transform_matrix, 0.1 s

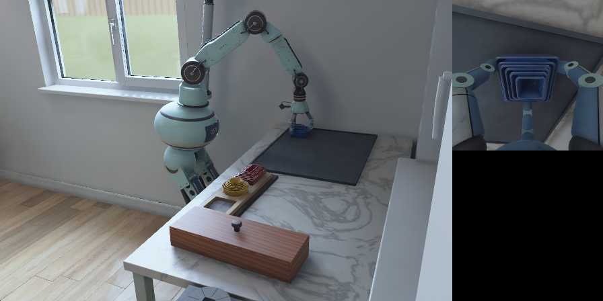R 466 172 42, 1 1 -100, 36 93 1, 93, tips 0 -58 147, 48 29 147, -43 25 147. Base. Camera 993 -1751 700, -41 84 -36, 90 43 -4
matrix: -0.935 0.355 0.005 0.466 0.355 0.935 0.005 0.172 -0.003 0.007 -1.000 0.042; gripper: 0.093; thumb: 0.000 -0.058 0.147; index: 0.048 0.029 0.147; middle: -0.043 0.025 0.147
base: 0.000 0.000 0.000

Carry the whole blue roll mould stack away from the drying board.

matrix: -0.935 0.355 0.005 0.465 0.355 0.935 0.004 0.172 -0.003 0.006 -1.000 0.052; gripper: 0.079; thumb: 0.000 -0.048 0.147; index: 0.032 0.018 0.146; middle: -0.029 0.016 0.145
